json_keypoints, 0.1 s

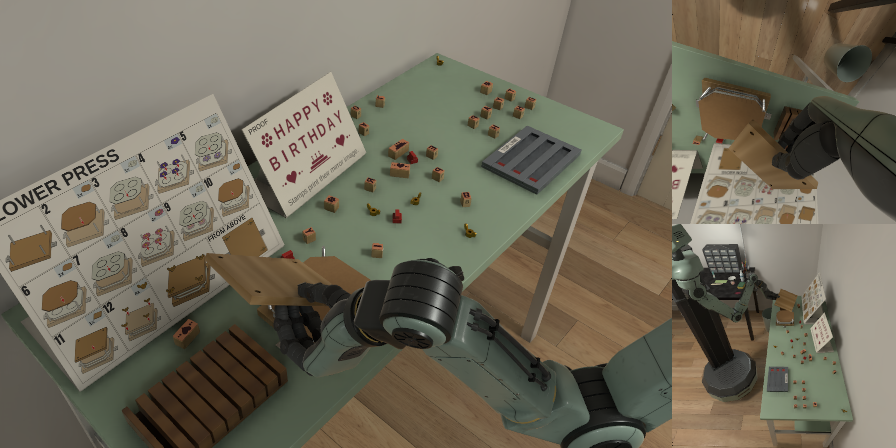R 167 586 170, 77 58 -26, -40 13 -91, 5, tips 20 41 149, 24 67 150, 4 64 150, -16 61 144. Base. Camera -359 512 823, 72 4 -69, 5 -100 -1
{"arm": {"points": [74.5, 516.4, 201.0, 172.0, 584.8, 181.9, 162.0, 588.0, 158.9], "thumb": [20.2, 40.8, 148.6], "index": [24.3, 66.6, 150.0], "middle": [4.2, 63.7, 149.8], "ring": [-16.2, 60.6, 144.5]}, "base": [0.0, 0.0, 0.000]}

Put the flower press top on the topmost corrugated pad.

{"arm": {"points": [93.6, 489.8, 173.8, 186.6, 565.8, 164.3, 181.1, 567.4, 145.1], "thumb": [20.6, 72.8, 135.6], "index": [26.4, 46.9, 142.0], "middle": [6.0, 55.3, 144.6], "ring": [-15.4, 58.9, 144.0]}}
